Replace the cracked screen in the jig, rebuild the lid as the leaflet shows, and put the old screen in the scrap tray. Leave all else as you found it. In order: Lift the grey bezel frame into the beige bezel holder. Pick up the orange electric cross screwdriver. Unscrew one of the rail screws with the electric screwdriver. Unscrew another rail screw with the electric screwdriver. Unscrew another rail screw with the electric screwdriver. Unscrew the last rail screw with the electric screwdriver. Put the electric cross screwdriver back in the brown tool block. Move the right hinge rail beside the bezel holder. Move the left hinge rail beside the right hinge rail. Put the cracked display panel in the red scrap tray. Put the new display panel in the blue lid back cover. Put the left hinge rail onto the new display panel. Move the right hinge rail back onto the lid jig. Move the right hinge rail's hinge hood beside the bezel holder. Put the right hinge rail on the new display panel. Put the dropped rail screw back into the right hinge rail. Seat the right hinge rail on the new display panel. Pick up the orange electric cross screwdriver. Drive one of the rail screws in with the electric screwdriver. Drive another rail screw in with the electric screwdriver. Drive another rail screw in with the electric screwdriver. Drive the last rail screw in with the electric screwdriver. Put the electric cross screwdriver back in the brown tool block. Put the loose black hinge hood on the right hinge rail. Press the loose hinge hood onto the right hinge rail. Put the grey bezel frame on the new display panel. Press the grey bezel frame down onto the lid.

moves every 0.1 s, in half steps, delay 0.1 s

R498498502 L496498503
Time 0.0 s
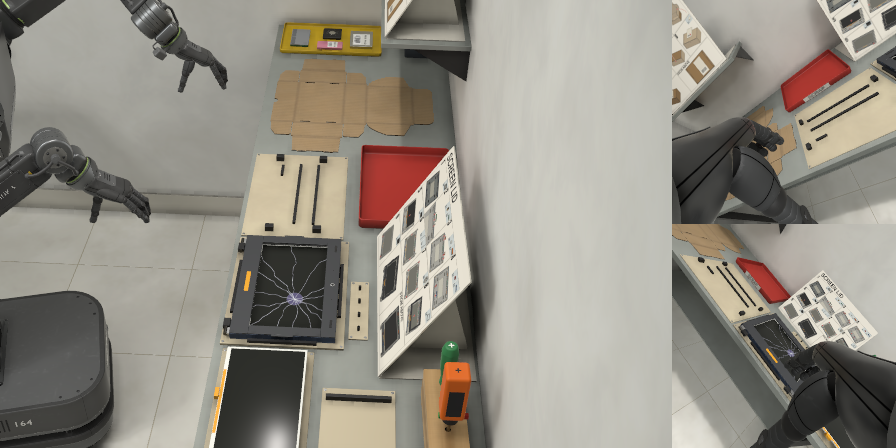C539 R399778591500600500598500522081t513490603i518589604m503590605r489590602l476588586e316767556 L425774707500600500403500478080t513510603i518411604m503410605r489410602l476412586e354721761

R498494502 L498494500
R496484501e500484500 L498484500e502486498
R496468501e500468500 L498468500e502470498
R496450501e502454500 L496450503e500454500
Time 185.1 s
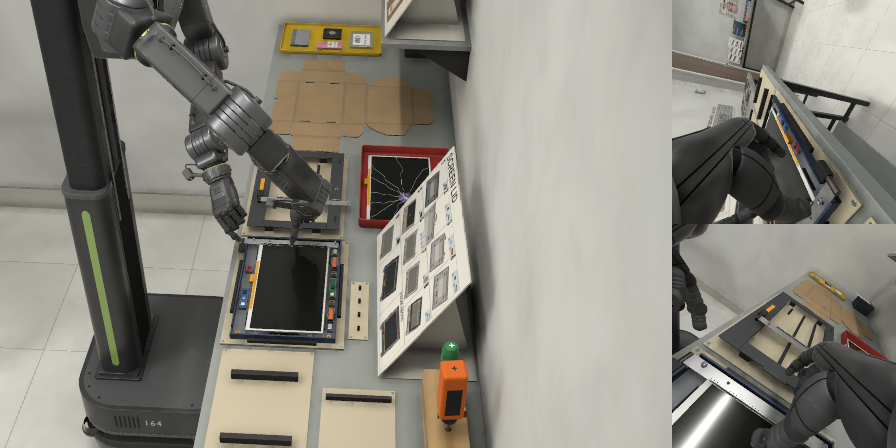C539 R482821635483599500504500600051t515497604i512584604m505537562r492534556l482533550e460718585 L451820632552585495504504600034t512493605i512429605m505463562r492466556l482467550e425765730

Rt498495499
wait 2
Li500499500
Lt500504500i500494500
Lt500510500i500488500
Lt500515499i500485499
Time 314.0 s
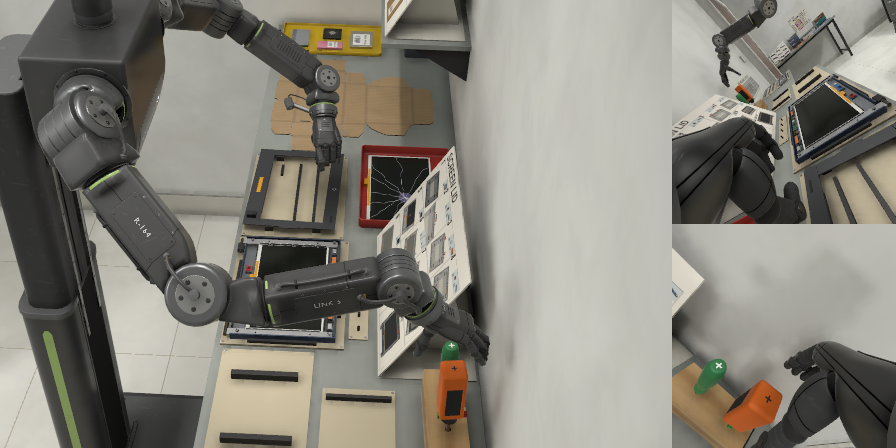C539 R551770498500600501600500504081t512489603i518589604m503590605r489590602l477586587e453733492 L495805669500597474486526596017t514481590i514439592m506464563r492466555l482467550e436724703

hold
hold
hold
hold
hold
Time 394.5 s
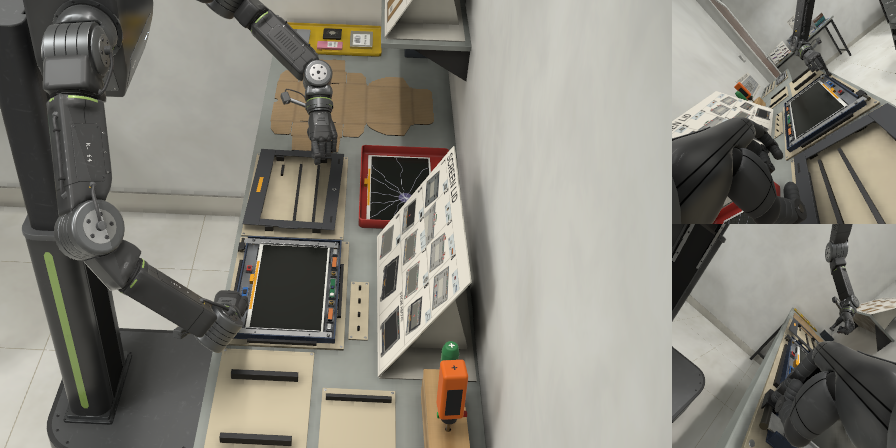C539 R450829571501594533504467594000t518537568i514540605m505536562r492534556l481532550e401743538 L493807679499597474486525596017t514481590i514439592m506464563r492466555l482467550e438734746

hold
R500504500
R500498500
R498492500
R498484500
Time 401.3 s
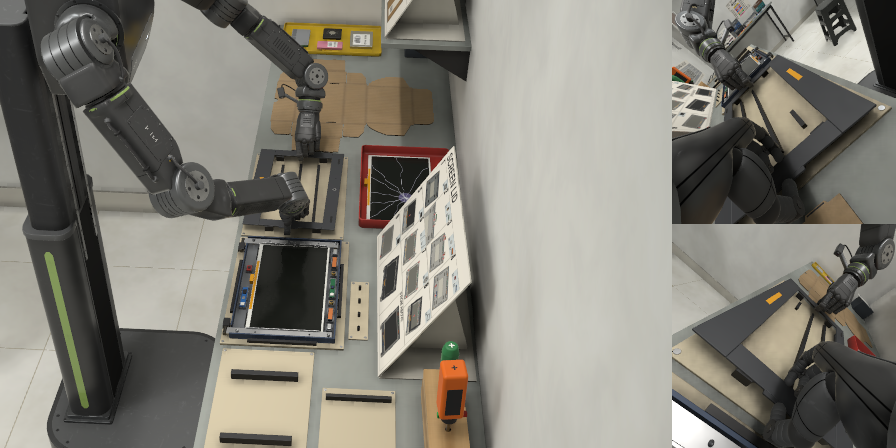C539 R478833651500600500507500600012t514522590i514557591m505537559r492534553l483533548e432755582 L483833722500600500507500600012t514478590i515444591m506463559r492466552l483467548e435739744

R498464498r500500498l500500498 L498464500m500500497r500500498l500500498
R497454496t500504498i500494498m500500497r500500498l500500498 L498452498t500495498i500507497r500500498l500500498
R497454496t500502499i500495499r500500498 L498452498t500497499i500504499m500500498
R497466496 L498464498
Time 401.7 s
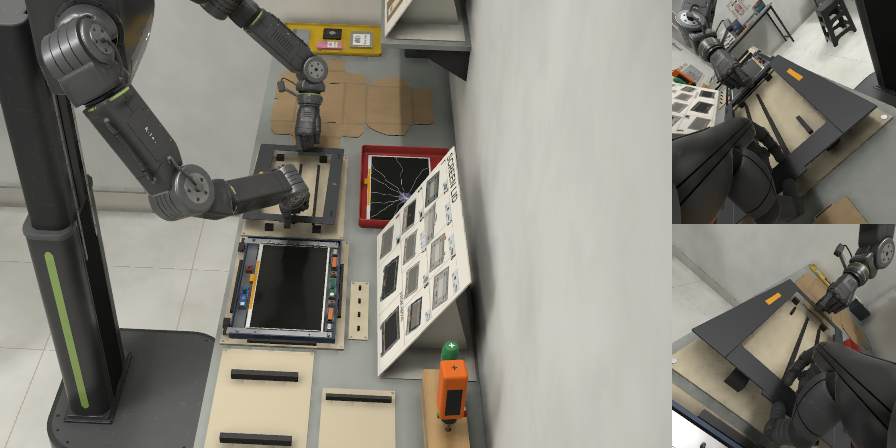C539 R478828651500600500507500600012t514522590i515556591m505537556r492533551l482533546e432754579 L483828722500600500507500600011t514478590i515444591m506463556r492466550l482467545e433736748

Rm500500501r500501500l500501500 Lt501498499m500500501r499499500l500499500
hold
hold
Lr500499501l500500501
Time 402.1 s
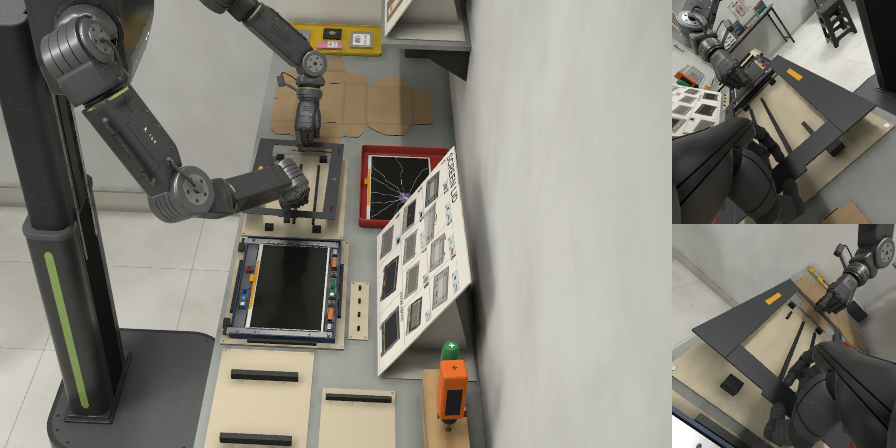C539 R478825651500600500507500600012t514522591i515556592m505537556r492534550l482534546e432753576 L483825722500600500507500600012t514478591i515444592m506463556r492466550l482466545e432733751

Li500505498
R497498484 L497498486
R498498458 L496498460e507498497
R498500427 L497498429e513500492
R497500399500498500500 L497496401e516502487
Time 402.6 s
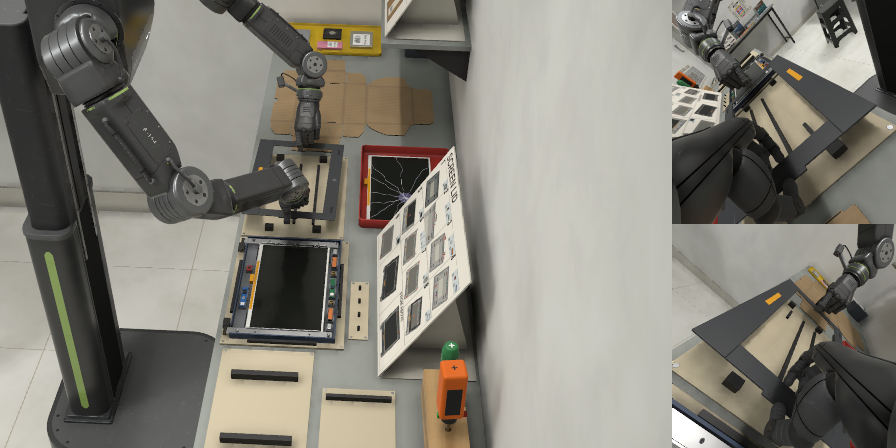C539 R478824647500600500507500600012t514522591i515556592m505537556r492534550l482534546e431753572 L483825718500600500507500600012t514478591i514444592m506463556r492465550l482466546e433733750

R498500380 L496496381500498498500e518508478
R498500370 L494496373e523510471
R497500368 L494498371e528512464
R497500368500498498500 L494498371
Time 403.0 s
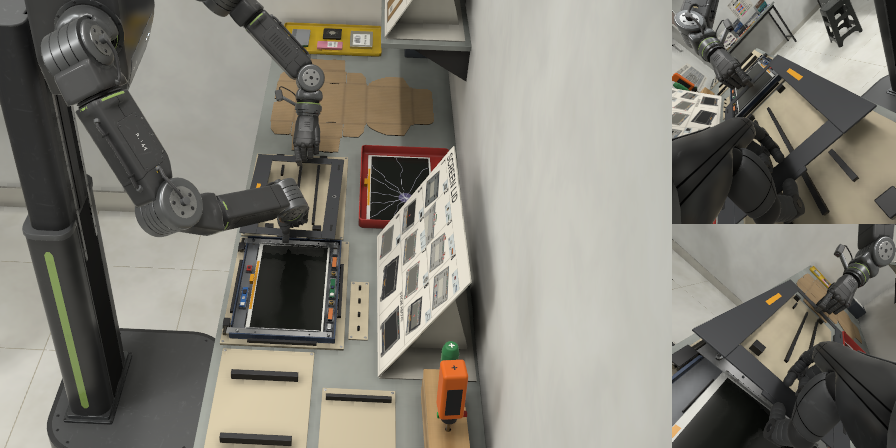C539 R478824631500600500507500600012t514522591i515556592m505537556r492534550l482534546e428751563 L483825702500600500507500600012t514478591i514444592m506463556r492465550l482466546e435734748

R498500370 L494498371500498500500
R498498370 L494498371
R498498370 L494496371500498498500
R498498370 L494496371m500500501e538514432
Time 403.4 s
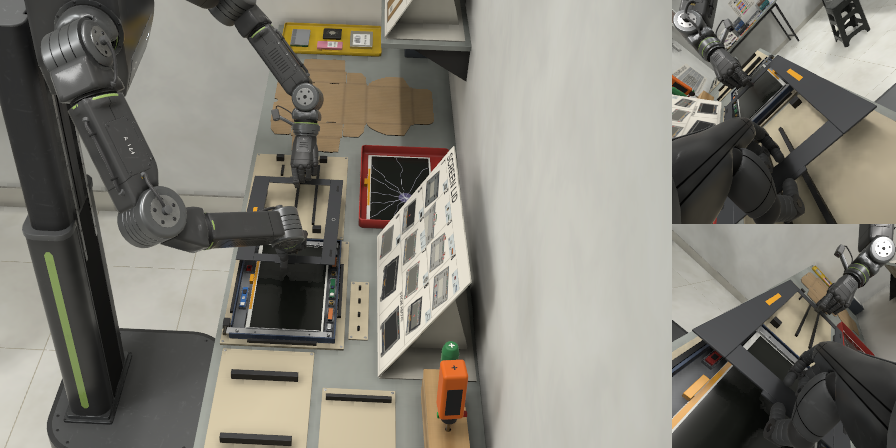C539 R478825609501600500506500600012t514522591i515556592m505537556r492534550l482534546e423747551 L482825680500600500506500600012t514478591i514444592m506463556r492465550l482466546e441736740

R498500370500498500500 L494496371e539512425
R500500370 L494498371e539512417
R500500372 L494498373500498500500
R499498374 L495498375
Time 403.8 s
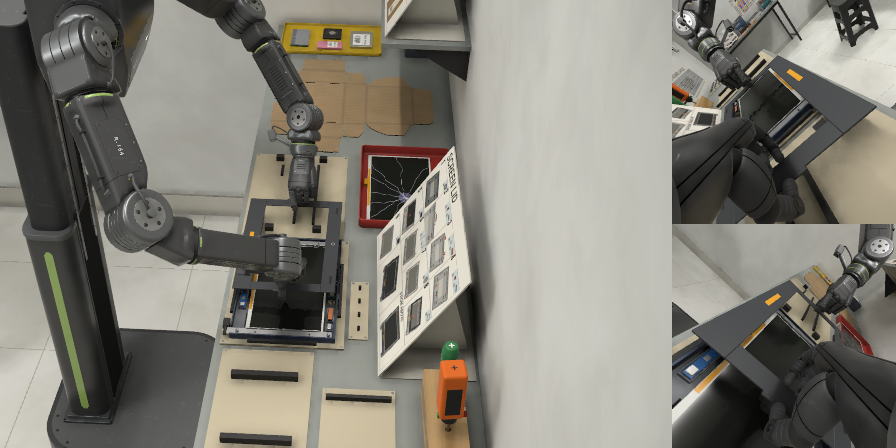C539 R478825587501600500505499600012t514522591i515557592m505537556r492534550l482534546e419743544 L482825658500600500506500600012t514478591i514444592m506463557r492465550l482466546e447739728

R498502391 L494502391500498498500
R497510417 L495510418
R496514448 L496512448
hold
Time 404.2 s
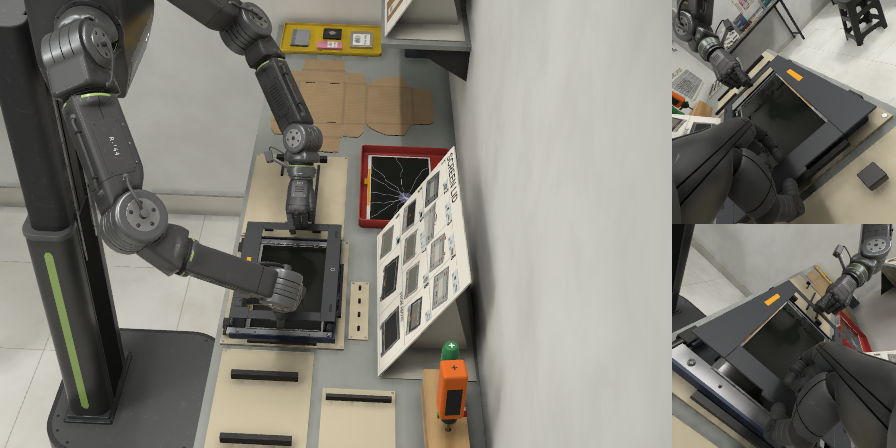C539 R479825568501600501505499600012t514522591i515557592m505537556r492534550l482534546e419740541 L482826639501600501505499600012t514478591i514444592m506463557r492465550l482466546e451741714

hold
L496500501
hold
R498498500
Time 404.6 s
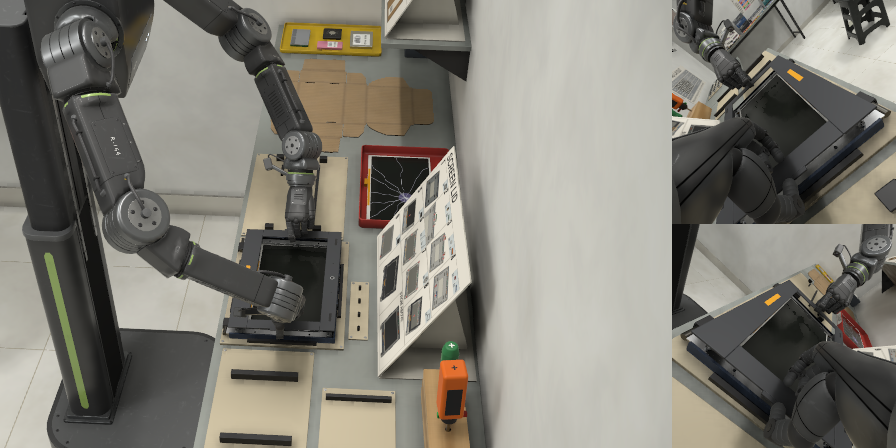C539 R478827565501600501505499600012t514522591i515557592m505537556r492534550l482534546e419741542 L482827636501600500505500600012t514478591i514444592m506463557r492465550l482466546e451742711

R498500500 L498500502
R500506502498498502500 L499506504500500502500
R501512504 L501514506499500504500
R501514506499500504500 L499518506
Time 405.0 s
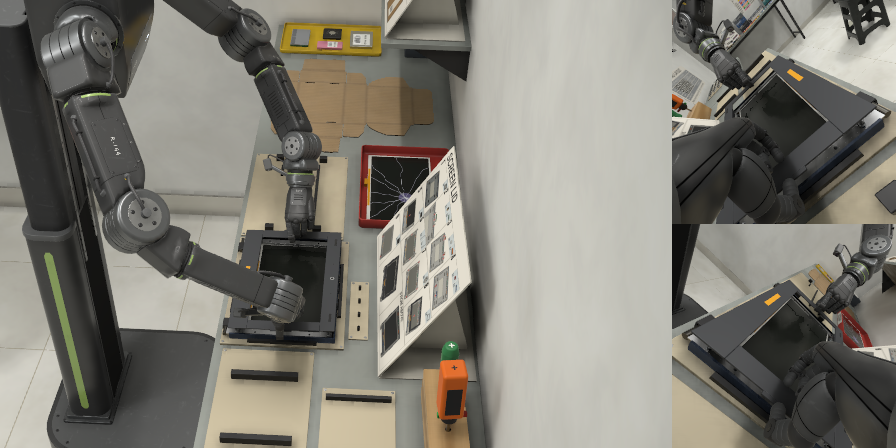C539 R478828564501600500504500600012t514522591i515557592m505537556r492534550l482534546e420741543 L482828636501600500505500600012t514478590i514443592m506463557r492465550l482466546e450743710

R499514504 L499516504
R498514502 L499514504500500502500
R498512502i500496498 L498512502i501504499
R498508502t500501500i500499500 Lt500499500i500501500
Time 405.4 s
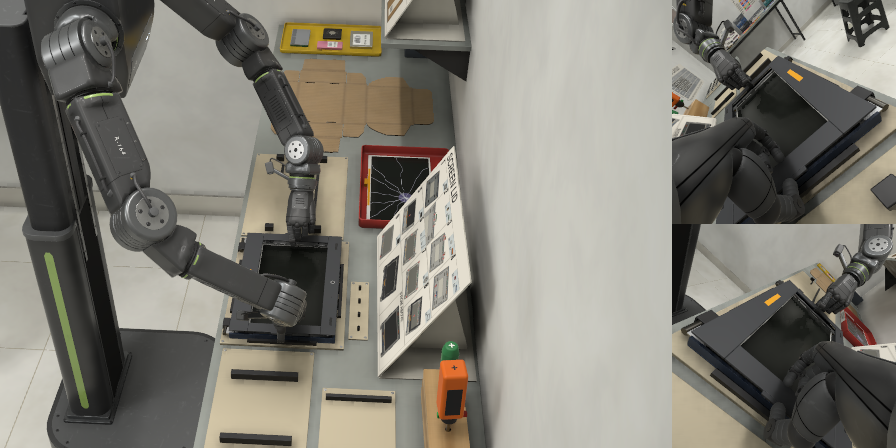C539 R479830565499600500504500600012t514522591i515557592m505537556r492534550l482534546e422742545 L482830636499600500505500600012t514478590i514443592m506463557r492465550l482466546e449745708

Rt500499500i500501500 L496504503t500501500i500499500
Rt500498500i500501500 Lt500502500i500499500
Rt500497500i500502500 Lt500502500i500498500
Rt500497500i500502500 Lt500503500i500498500
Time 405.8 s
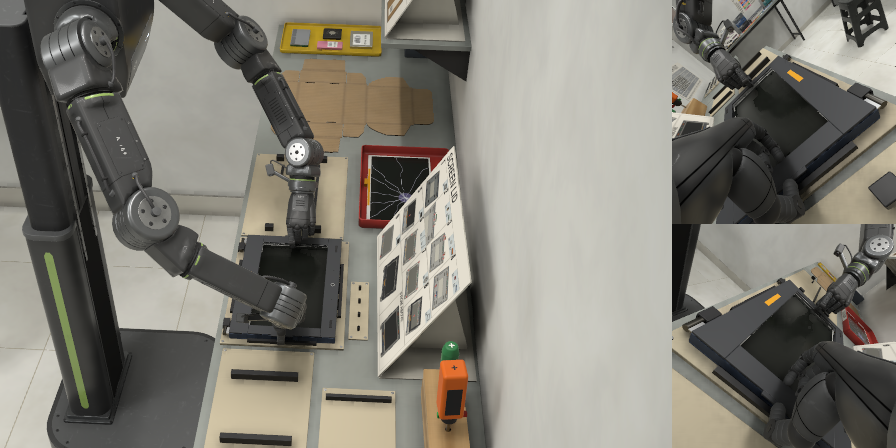C539 R479831565499600500505500600013t514522591i514558592m505537556r492534550l482534546e422743546 L482831636498600500505500600013t514479591i514442592m506463557r492465550l482466546e449745707

Rt499495500i499505500m500500501r500500501l500500501 L498498502t499504500i499495499m500500501r500500501l500500501
Rm500500503r500500502 Lt499504500m500500503r500501502
Ri500502499m500500504r500500504l500500501 Li499497500m500500504r500502503l500500501
Rt500499500i500500499m500500504l500500501 Ll500500501
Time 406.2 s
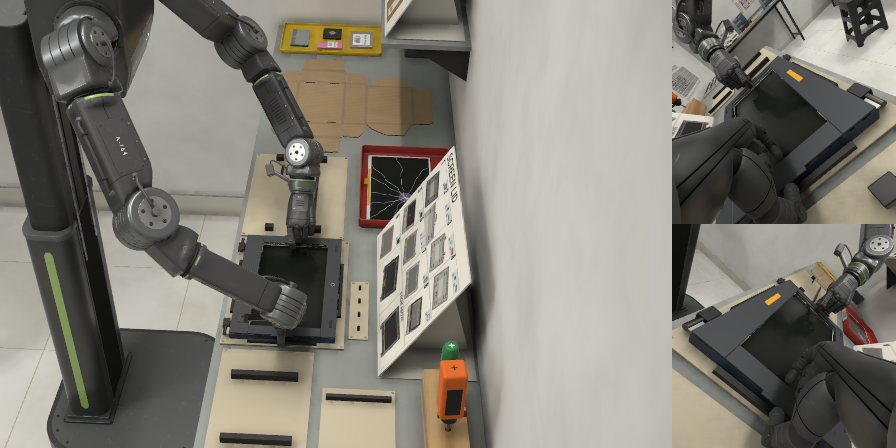C539 R479831565499600500505500600020t513517591i513563592m505537557r492534551l482534546e423743546 L482832636498600500505500600020t514483591i514438591m506463558r492465551l482466547e449745707

R498496502m500500503l500500501 Lm500500502r500500502l500500501
R498490502r500500501l500500501 L496490499i500501500r500499502l501501503
R496484503m500500501l500500501 L495484497
R496484503r500500501l501499502 L495484497m500500501
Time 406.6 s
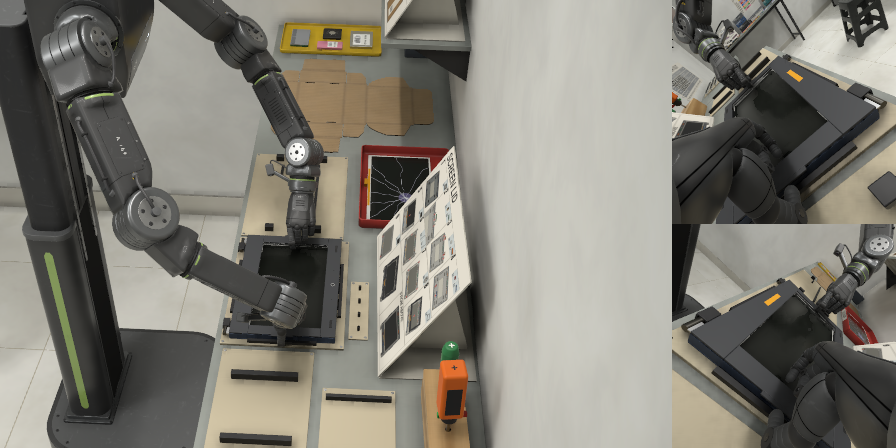C539 R479831565499600500505500600021t513516591i514562591m505537562r492534555l482534548e422743546 L482831636498600500505500600021t513484591i513437592m506464562r492466554l482466548e449745707

hold
Rl500500501 L496496501
Rl500500501
hold
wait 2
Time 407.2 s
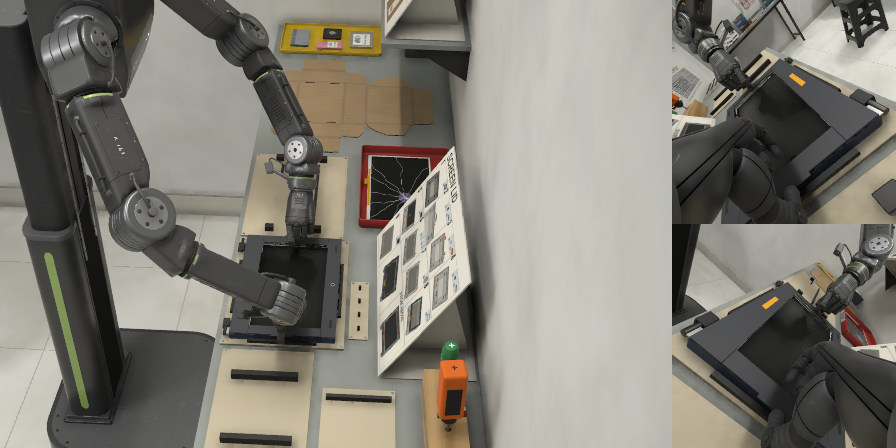C539 R479829565499600500505500600021t513516591i514562591m505537562r492534556l482533550e421742545 L481829635498600500505500600021t513484591i514437592m506464562r492466555l482467550e449744708

hold
R499498504 L498498502
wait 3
R498498502500498498500t500503500i500497500 L498498502500498498500t500497500i500503500
Rt501505500i501495500 Lt501491500i501505500
R496504503 L498504502t501495500i501505500
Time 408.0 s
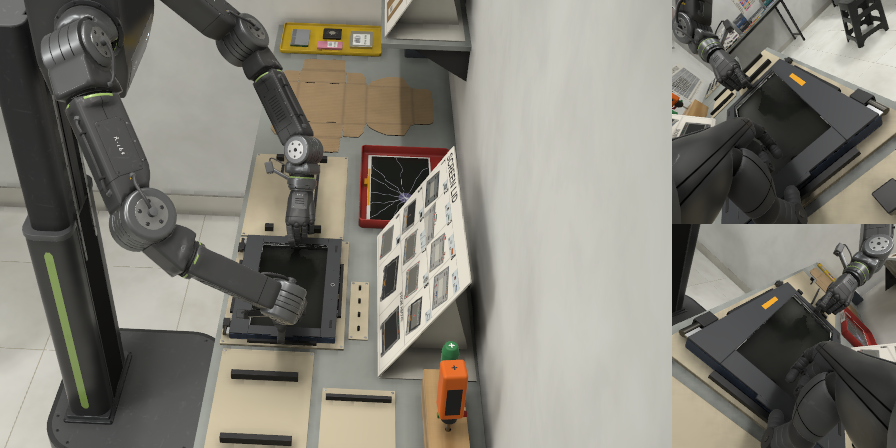C539 R479829565499600500504500600020t513516591i514562591m505537562r492534556l482533550e422742545 L481829636499600500504500600020t513484591i514438592m506464562r492466555l482467550e449744708

R496510503500500498500i501495500 L498512502500500498500i501505500
R496514503t500502500i500495500 L498516502i500505500
R498514502t500502500 L498516502t500499500i500504500
R498512502t500502500i500497500 L496512503t500498501
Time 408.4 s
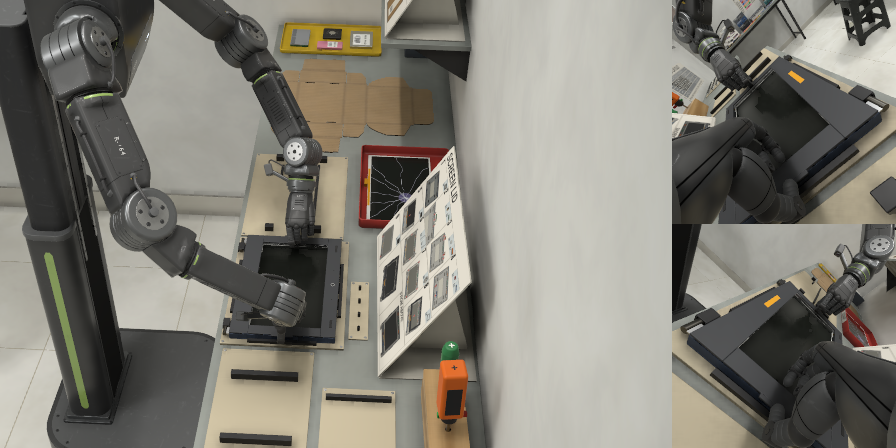C539 R479831565500600500504500600012t514521590i515556591m505537562r492534556l482533550e422743546 L481831636499600500504500600012t514479590i515444592m506464562r492466555l482467550e449745708

R498510502t500503501i500500499 Lt500496501i500501500
Rt501504501i500500499 L498510502t500496501
Rt500502501i500499500 Lt500499501i500503499
Rt501502500i501496499r500500499l500500499 Lt500497500i501505498m500500498r500500498l500500499
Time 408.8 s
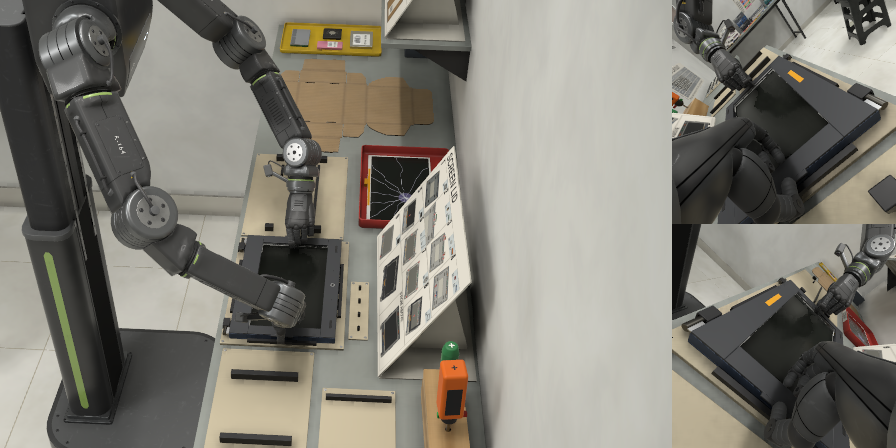C539 R479831565501600500504500600011t514523589i514556591m505537562r492534556l482533550e422743547 L481831636500600500504500600010t514477589i514444592m506464562r492466555l482467550e448745707

Rt501503500i501495499m500500498r500500498l500500498 Lm500500497l500500498
Rm500500497 Lr500500497
Rr500500498l500500498 Lm500500497l500500498
R498494500m500500497r500500498l500500498 L498496502e507492505
R498472498 L498474502
